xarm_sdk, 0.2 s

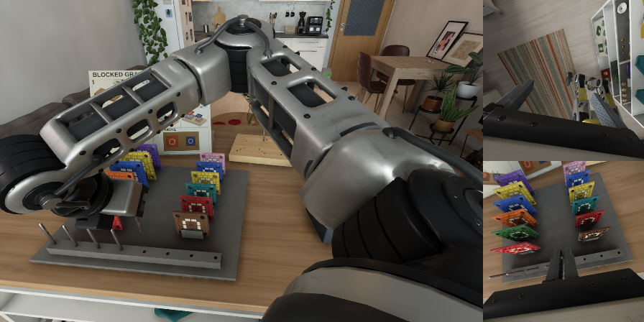R 428 -191 142, 31 -49 -82, -85 -52 0, 5. L 290 330 241, 0 0 -100, 0 -100 0, 110. Base. Head -53 34. Camera 93 -71 447, 49 -66 -56, -80 -60 0
right.set_servo_cartesian([428.3, -191.0, 142.3, -179.7, -35.3, -58.6])
right.set_gripper_position(38)
left.set_servo_cartesian([290.1, 330.1, 240.5, 180.0, -0.1, 0.0])
left.set_gripper_position(850)
base.move(0.0, 0.0, 0.0)
head.move(-53.4, 34.1)

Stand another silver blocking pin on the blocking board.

right.set_servo_cartesian([437.0, -229.2, 164.4, -179.8, -35.3, -58.3])
right.set_gripper_position(0)
left.set_servo_cartesian([290.3, 329.6, 240.8, 180.0, -0.1, 0.0])
head.move(-53.3, 34.1)
